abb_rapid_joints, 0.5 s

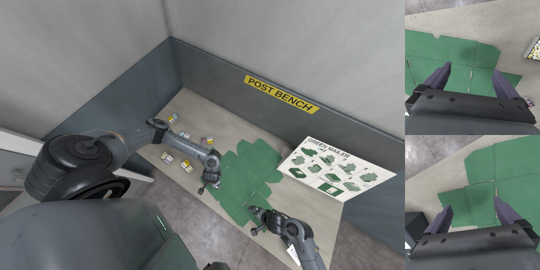R joints 38 45 -78 93 -62 -35 123, 358 -240 74, 0 0 -100, -3 100 0, 94. L joints 30 27 -75 98 -68 -52 139, 292 63 86, 5 -8 -100, 2 100 -8, 94. Torso joints 631. Base. Camera 199 45 941, 26 30 -92, 76 -65 0
T_ROB_R: MoveAbsJ [38.3,44.6,-77.7,92.6,-62.3,-35.1,123.5], vmax, fine, tool0;
T_ROB_R: g_MoveTo 94.0;
T_ROB_L: MoveAbsJ [30.2,26.9,-75.3,98.0,-67.6,-52.5,138.7], vmax, fine, tool0;
T_ROB_L: g_MoveTo 94.0;
Set_torso [631.5];
Set_base [0.0,0.0,0.0];

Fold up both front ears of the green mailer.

T_ROB_L: MoveAbsJ [33.4,28.1,-80.1,96.6,-71.3,-50.0,145.5], vmax, fine, tool0;
Set_base [0.0,-0.1,0.0];
